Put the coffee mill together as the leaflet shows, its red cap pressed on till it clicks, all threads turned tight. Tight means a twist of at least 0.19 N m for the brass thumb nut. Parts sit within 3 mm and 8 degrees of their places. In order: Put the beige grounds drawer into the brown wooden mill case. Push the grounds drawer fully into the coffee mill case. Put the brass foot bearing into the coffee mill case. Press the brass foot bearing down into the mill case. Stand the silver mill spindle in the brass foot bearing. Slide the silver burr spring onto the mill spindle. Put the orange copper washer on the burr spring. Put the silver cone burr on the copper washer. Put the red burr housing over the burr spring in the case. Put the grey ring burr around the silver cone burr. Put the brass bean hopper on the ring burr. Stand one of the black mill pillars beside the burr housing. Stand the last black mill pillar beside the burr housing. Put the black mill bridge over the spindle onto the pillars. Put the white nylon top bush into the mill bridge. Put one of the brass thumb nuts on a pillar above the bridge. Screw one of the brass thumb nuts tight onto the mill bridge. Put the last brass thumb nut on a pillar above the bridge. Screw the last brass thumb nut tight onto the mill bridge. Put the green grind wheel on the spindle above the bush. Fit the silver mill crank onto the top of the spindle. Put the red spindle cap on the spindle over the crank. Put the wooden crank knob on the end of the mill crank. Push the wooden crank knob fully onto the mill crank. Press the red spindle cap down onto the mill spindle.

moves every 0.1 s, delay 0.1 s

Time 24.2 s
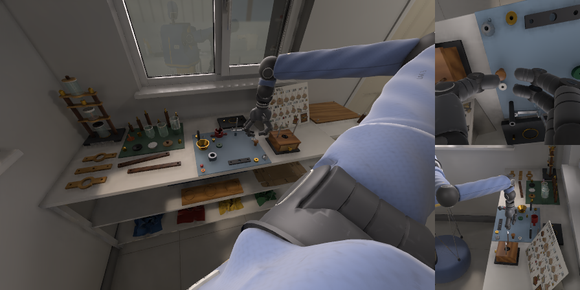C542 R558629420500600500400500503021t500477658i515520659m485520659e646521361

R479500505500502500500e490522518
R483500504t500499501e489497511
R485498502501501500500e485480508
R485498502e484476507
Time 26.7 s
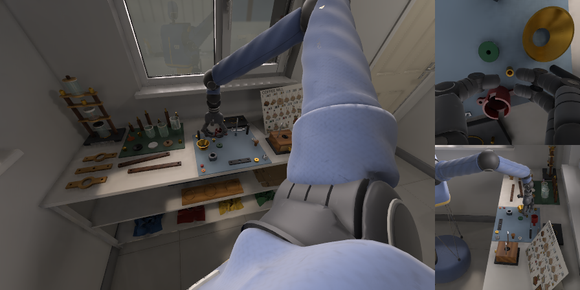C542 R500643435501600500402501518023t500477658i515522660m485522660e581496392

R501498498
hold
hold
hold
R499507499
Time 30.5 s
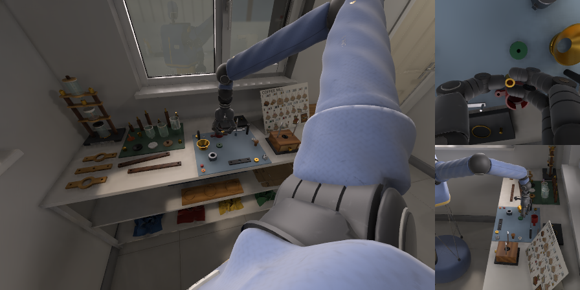C542 R517636434499600500400499500002t500486658i515511660m485510660e597495385

R546480496500483499500
R544482496500483499500
R543482496500483499500e536507480
R542482497500483499500e534509480
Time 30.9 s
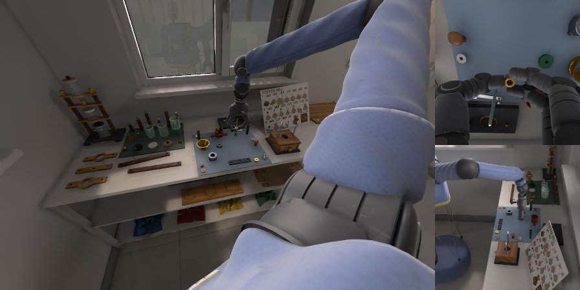C542 R539627433498600500404499472001t500486658i515511660m485509659e620495372

R542482497499482499500e524495478
R542482497499482499500e517486477
R541481496500482499500e517485476
R542481496500482499500
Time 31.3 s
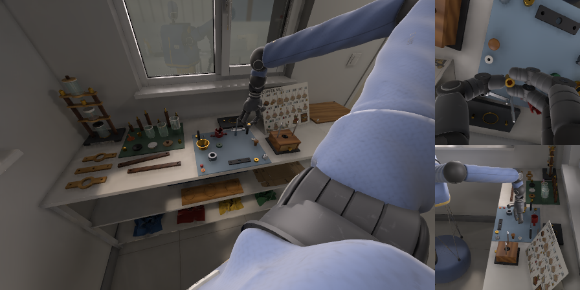C542 R557620432498600499415498448001t500486658i515511660m485509659e631492361

R543481497500482499500
R542482497500482499500
R543482496500482499500
R544480496500482499500
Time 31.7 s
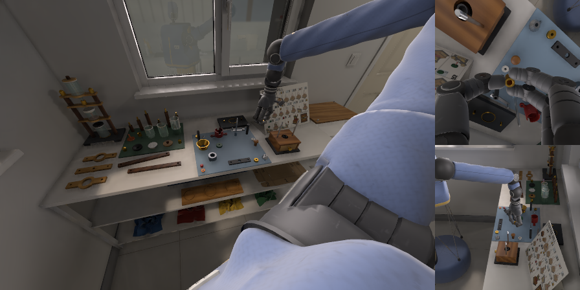C542 R575613430499600499432498426001t500486658i515511660m485509659e637484349

R545480496500482499500
R547480496500482499500
R549482496500483499500
R548494497500484499500e501488485
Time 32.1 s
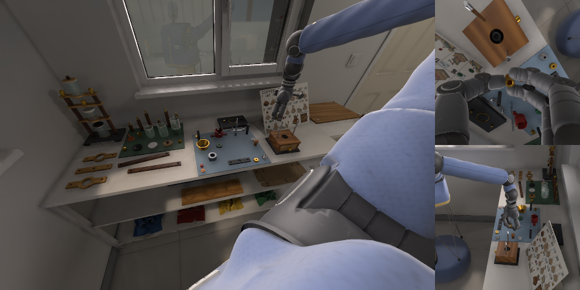C542 R596605429499600498454498411001t500486658i515511660m485509659e639476337

R543512497500485500500m500499500e502498494
R531531497500487500500e505511506
R516544498500491499500
R504547498500495499500
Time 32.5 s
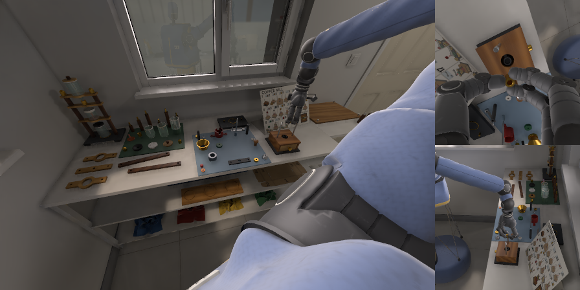C542 R609617429499600497472497404001t500486658i515511660m485509660e641478338

R500545498
R500534498
R499523498
R499510498
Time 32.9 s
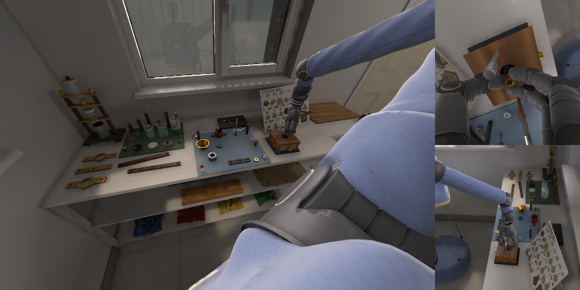C542 R609633428500600497473497404001t500486658i515511660m485509660e643487343

hold
hold
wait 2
R500499499
R499501499499500500500
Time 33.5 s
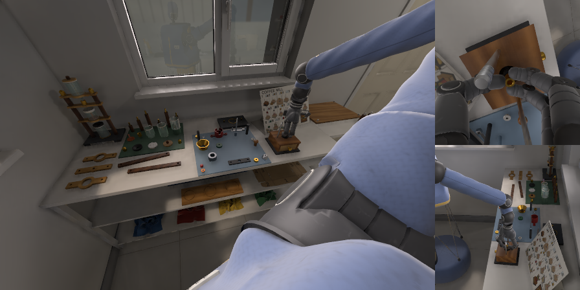C542 R610634428500600497473498404001t500486658i515511660m485509660e643488344

R498502499
R498502499
R499502499
R500503498
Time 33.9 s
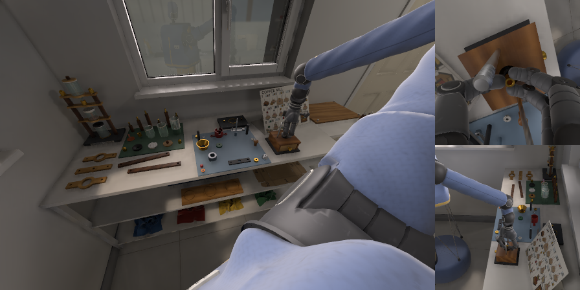C542 R609636428500600496473497404001t500486658i515511660m485509660e643489345

R500502498
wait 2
Rt500501499i500497498m500500501
Rt500501500i500499500m500500501
Rt500499500i500501500m500501500
Rt500497500i500503500m500503499
Rt500496500i500504500m500504499
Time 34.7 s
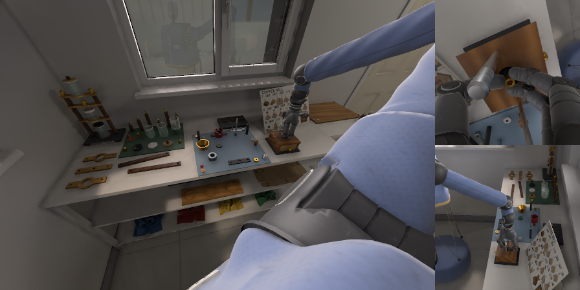C542 R609637429500600496473497404003t500485658i515512660m485509660e643489345

Rt500496500m500504500
Rt500499500i500503500m500504500
Rm500502500
Rm500503500
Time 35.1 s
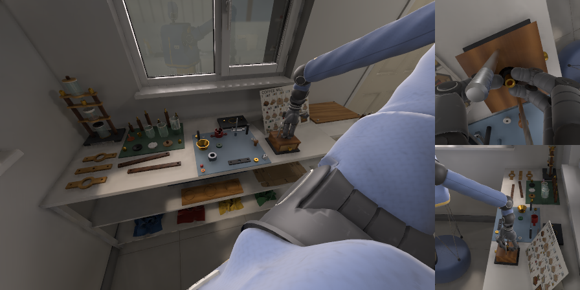C542 R609637428500600496473497404010t500482658i515516660m485514659e643489345

Rm500502501
R500497499
R500492499
R500486498501500500500
R499484497504500499500
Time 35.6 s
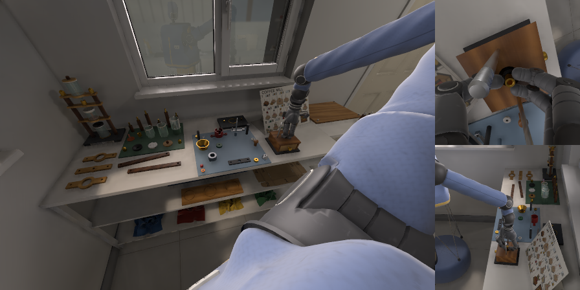C542 R609636428500600496473497404011t500482658i515516660m485516660e643489345

R499486495507500499500
R499491491507500499500
R499498490505500499500
R499503493
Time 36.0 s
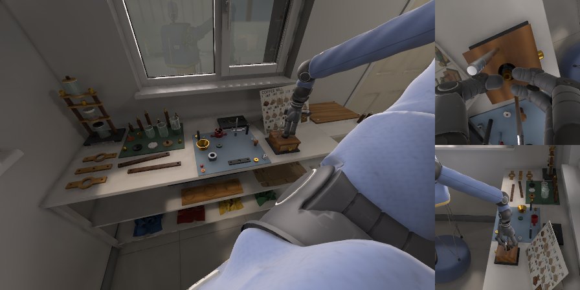C542 R609631427501600504473504404011t500482658i515516660m485516660e645484339

R499506498501500500500
R500507499
R500506498t500499501
R500508497
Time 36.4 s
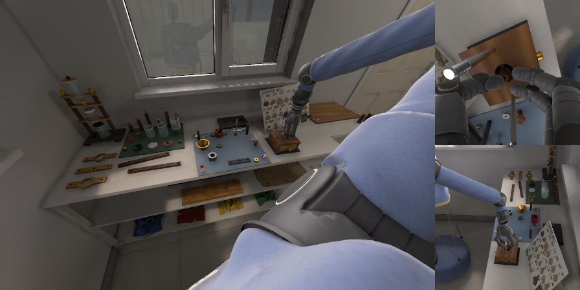C542 R609634426502600507473507404010t500483656i515516660m485516660e646485338

R500510497t500498504
R500513498
R500515497t500498506
R500514497t500497507
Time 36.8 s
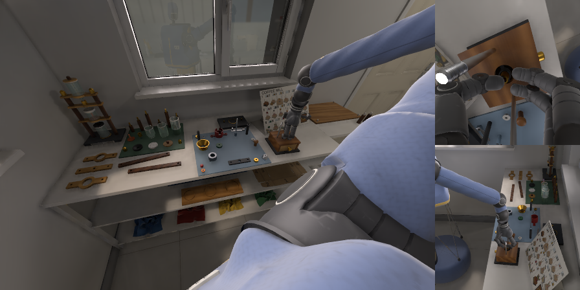C542 R609636427502600508473508404010t500484655i515516660m485516660e646487339

R500514496t500496507
R499515496t500495508
R499517496t500494509
Rt500493511
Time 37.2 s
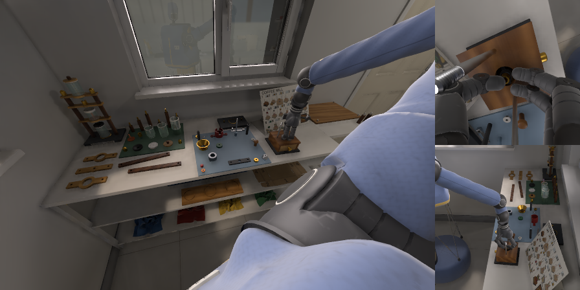C542 R609637428502600508473509404009t500485653i515516660m485516660e646487340

Rt500492512
Rt500491513
Rt500490514
R499513495t500486514i500503500m500503500
R499504495t500484515
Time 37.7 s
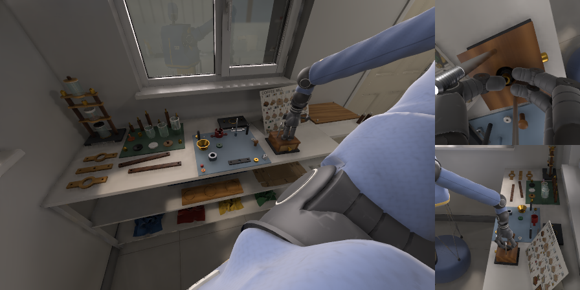C542 R609636428502600509473509404009t500485654i515517660m485517660e647487340

R499491496t500483515
R500473498498499501500t500483513
R500456499499498501500t500486508
R499445498499497500500t500503495
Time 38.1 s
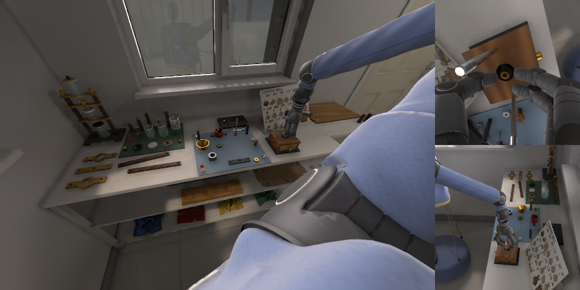C542 R609629426501600507474507404027t500469669i515519660m485519660e645483336

R497442498499495500500t500510491
R494445500499495500500t500510492
R487450504499494500500t500505495
R475459508498494500500t500502498
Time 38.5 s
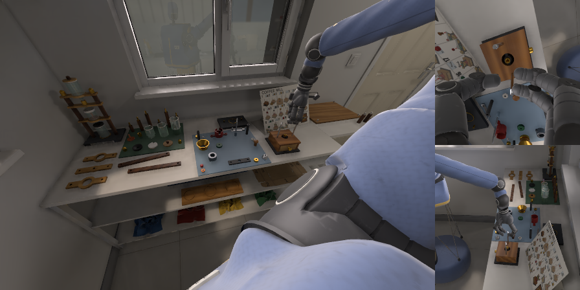C542 R606603427501600506482506402018t500478660i515519660m485519660e640469327

R463471512498493501500
R456487514498493501500e479497527
R452500515499493500500
R450509515499493500500
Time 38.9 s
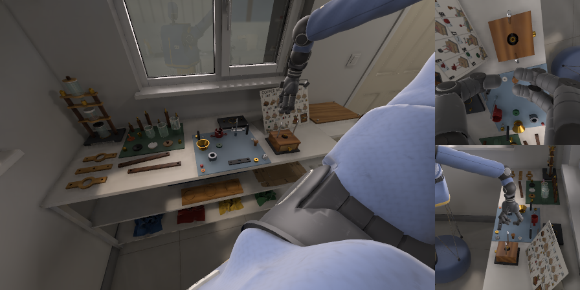C542 R588596433501600504492504400018t500479659i515519660m485519660e630465337

R452512514499493501500
R452513514499493501500
R452513514500493501500
R452513514500493501500
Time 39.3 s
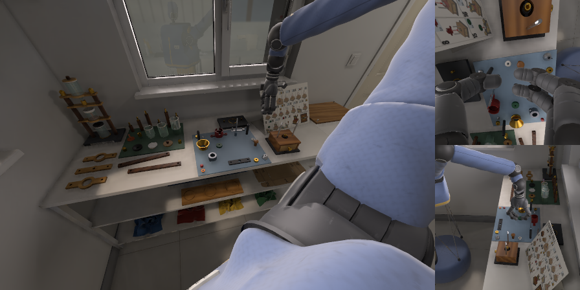C542 R567602440501600501503501400018t500479659i515519660m485519660e619469352

R452513515500493501500
R452513515500494501500e465508533
R453513514500495501500e464508531
R456511513500495501500
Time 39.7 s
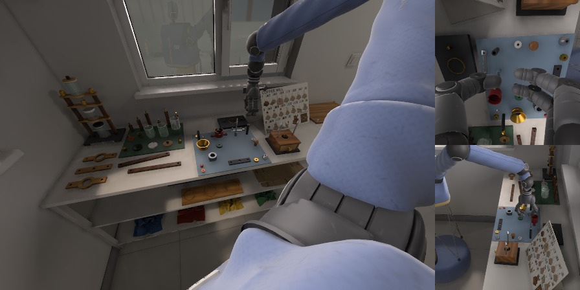C542 R547609447501600500512500401018t500479659i515519660m485519660e604471365

R464510510500496501500
R477509507500498501500
R489508503500499501500
R496504500501499501500
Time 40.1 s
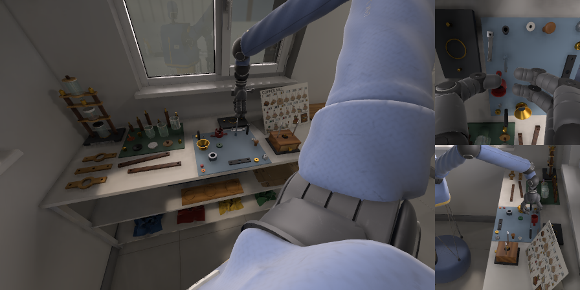C542 R536613450500600499516499401018t500479659i515519660m485519660e595473372

R499500499
hold
hold
hold
R500507498
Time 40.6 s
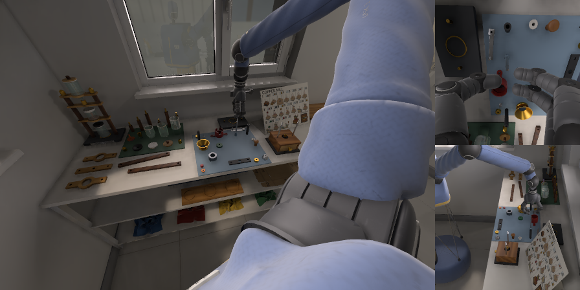C542 R535614451500600500517500401018t500479659i515519660m485519660e595473372

R500516498
R500523499
R500525499
R500523498
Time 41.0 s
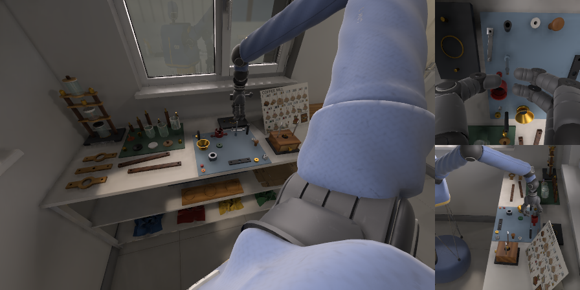C542 R535622451500600500517500401018t500479659i515519660m485519660e595478376

R500518498
R500512498
R500507498
R500503498
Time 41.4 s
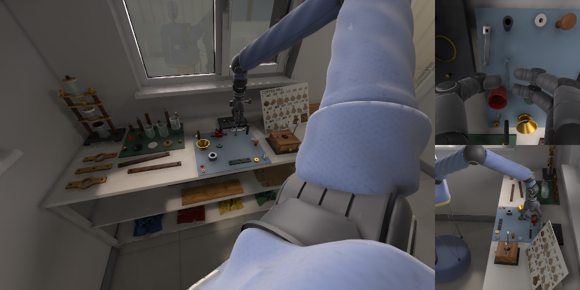C542 R535630450500600500517500401018t500479659i515519660m485519660e595482378

hold
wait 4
R499498499
hold
hold
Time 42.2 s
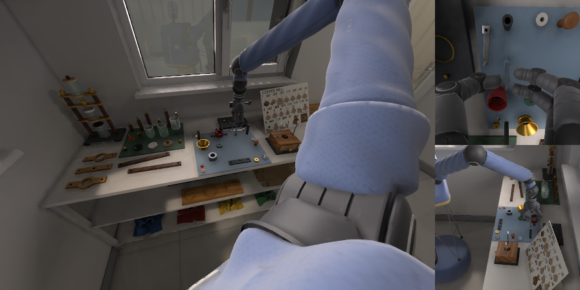C542 R535630450500600500517500401018t500479659i515519660m485519660e595482379

hold
R500498499500501500500t500505500i500495500m500495500
hold
Rt500505500i500495500m500495500
Rt500504500i500495500m500495500
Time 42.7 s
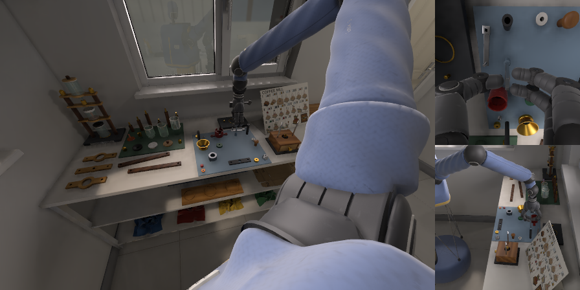C542 R535630451500600500516500401008t500484659i515515660m485514660e595482379

Rt500504500i500495500m500495500
Rt500504500i500495500m500495500
Rt500504500i500495500m500495500
Rt500501498i500499499m500499499
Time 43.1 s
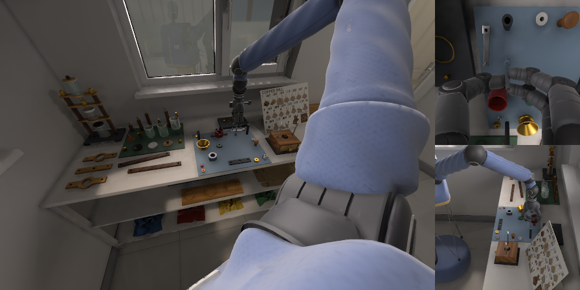C542 R535630451500600500516500401000t500487660i515511661m485509660e595482379

Rt500503497i500496497m500498498
Rt500506495i500494496m500496497
Rt500507495i500493496m500496497
Rt500506497i500494497m500498499
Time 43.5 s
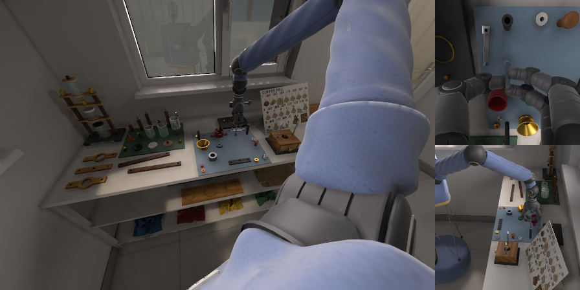C542 R535630451500600500516500401000t500488658i515511660m485505657e595482379

Rt500503498i500495498m500501501
hold
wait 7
R500488498
R501478498
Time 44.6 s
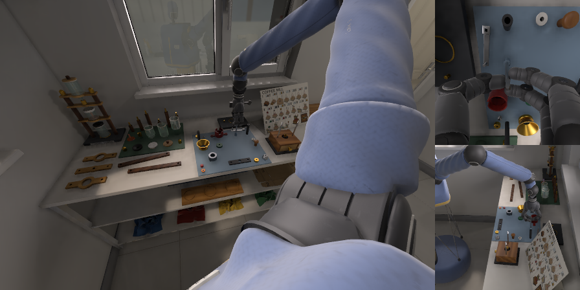C542 R535630450500600500516500401000t500488659i515511661m485506658e595481378

R505465497
R512459494
R525461490t500504498i500494497
R537468487500501499500t500505498m500499500
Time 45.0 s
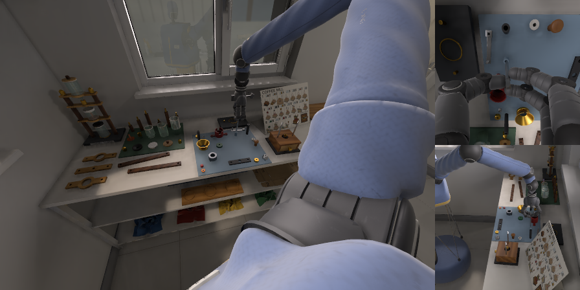C542 R539616449499600500516500401000t500488658i515510661m485506658e601474369

R543472486t500506497i500493496m500498499
R544473485i500492496
R543473485499501499500t500507496i500491495m500498499
R544471485499502499500m500498499
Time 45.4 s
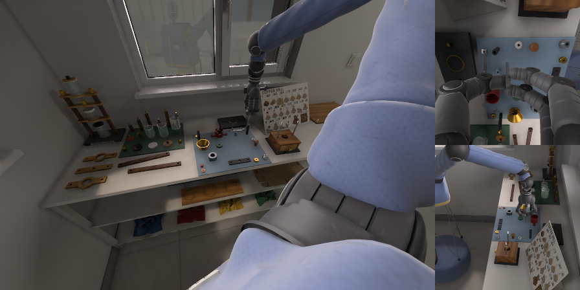C542 R557604443500600500515501401000t500488659i515511661m485504658e614469356

R543471485500502499500t500508496i500490495m500497499e518487471
R544472485500502499500i500489494e516487470
R543472485e513488472
R544472485499501499500e512488472
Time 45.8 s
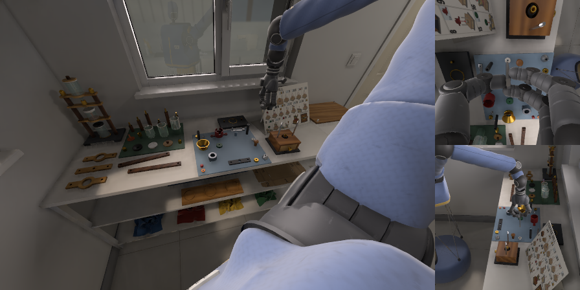C542 R576593437499600501512501401000t500489659i515511661m485503657e623463341

R545473485499502499500e510488473
R545477484e510490474
R545490484500501499500e512496479
R543505485500501499500e514504486
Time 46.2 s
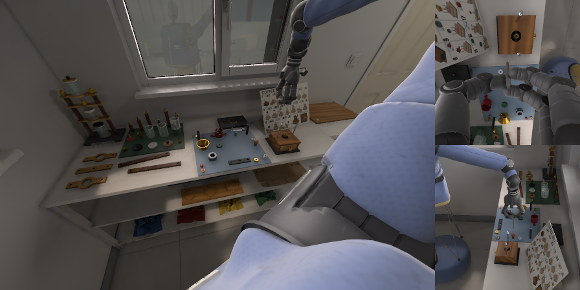C542 R595583431499600500510500401000t500489659i515511661m485503657e629458328

R533526489500502499500t500505497i500490495m500500501e516514499
R520541493i500491495m500501500
R508545496i500490495
R502541498500501499500t500506496i500490494m500499499
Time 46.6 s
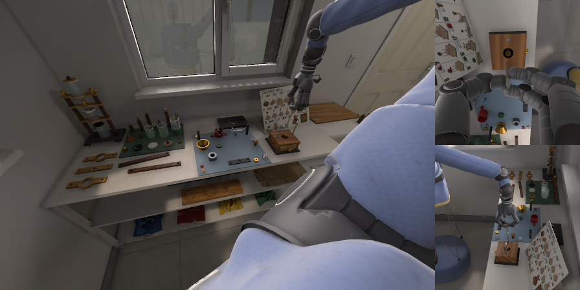C542 R607596428500600500508500400000t500489659i515511661m485503658e635466329

R499529498t500507496i500489494m500498499
R499518497t500508495i500488493m500497499
R500507498
R500501498t500505497i500490494m500500501
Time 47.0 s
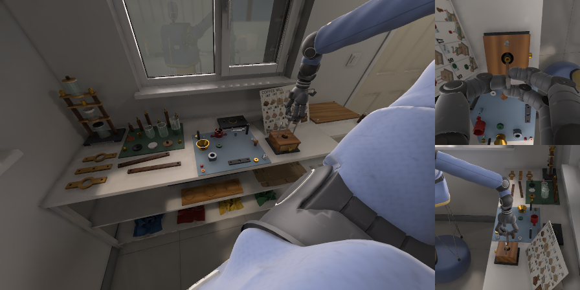C542 R607608427500600500507500400000t500489659i515511661m485502657e637470333

Rt500503498i500492495m500502501
hold
hold
R499499499500500497500
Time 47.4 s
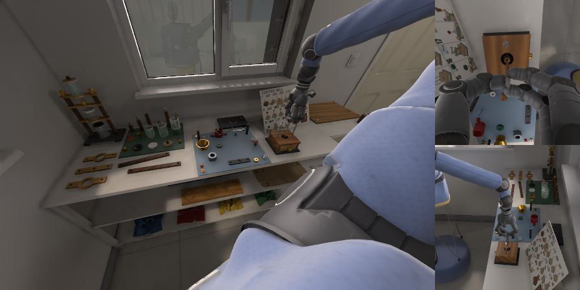C542 R607609427501600500507500400000t500488659i515511661m485504658e637470333

R499500499500500494500
R498500500500500495500
hold
hold
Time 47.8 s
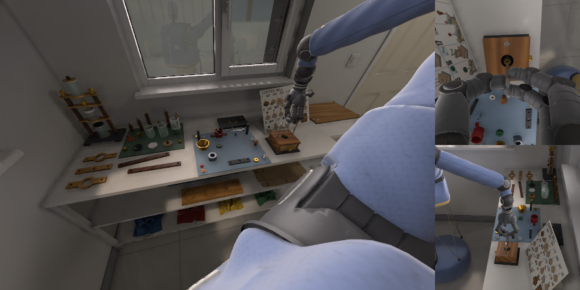C542 R607609428506600500507499400000t500488659i515511661m485504658e634469336

hold
R500498498
R500500498501500499500
R500502498
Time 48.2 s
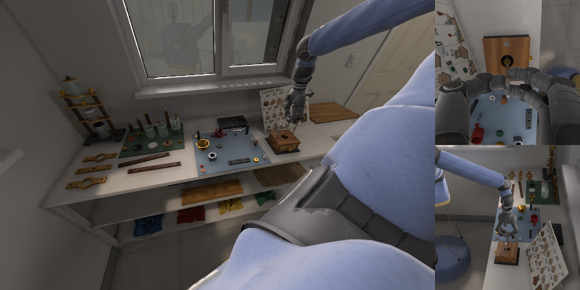C542 R607609427506600500507499400000t500488659i515511661m485504658e634469336

R500503498501500499500
R500503498
R500503498
R500503498
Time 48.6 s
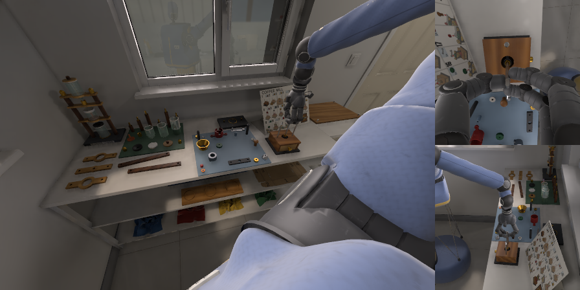C542 R607611427508600501507500400000t500488659i515511661m485504658e635470336

R500503498
R500502499
R500502499
R500503499
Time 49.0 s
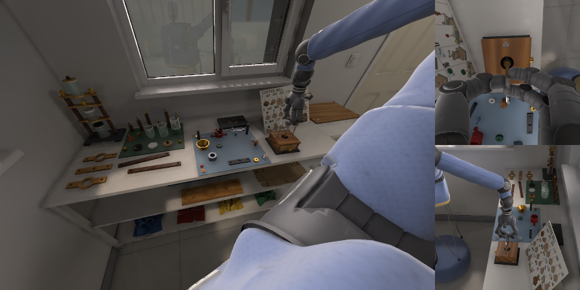C542 R608613427508600501507500400000t500488659i515511661m485504658e635471337

R499503499
R499502499
R500500498
R500499498
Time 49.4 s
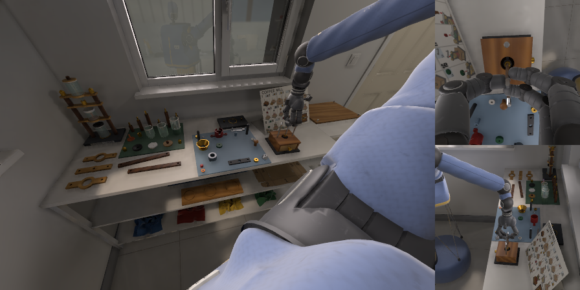C542 R607615427508600501507500400000t500488659i515511661m485504658e635472338

hold
hold
Rt500503499i500494497
Rt500501500i500498499
Rt500499500i500501500m500501500
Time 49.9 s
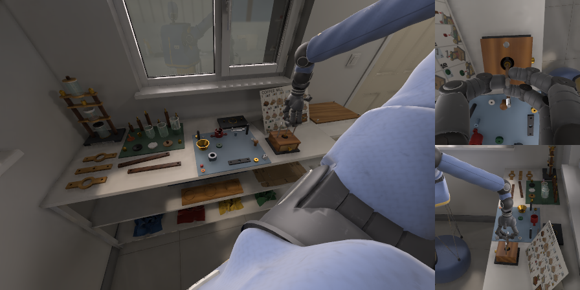C542 R607615427508600501507500400000t500488659i515511661m485504658e635472338

Rt500498500i500502500m500502500
Rt500496500i500504500m500504500
Rt500495500i500505500m500505500
Rt500492499i500508499m500512501
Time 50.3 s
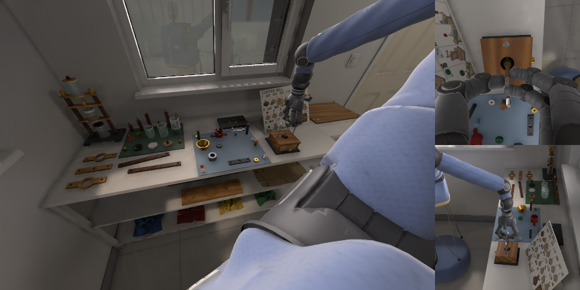C542 R607615427508600501507500400004t500484659i515514661m485508658e635472338

Rt500495499i500506499m500511501
Rm500509501
Ri500501500m500504501
hold
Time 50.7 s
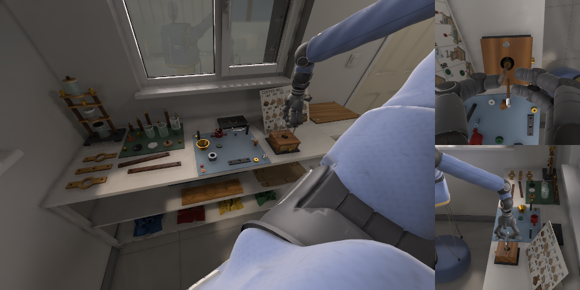C542 R607615427508600501507500400018t500479658i515520660m485519660e635472338

hold
R500496499
R500488499
R499477498
R498462498
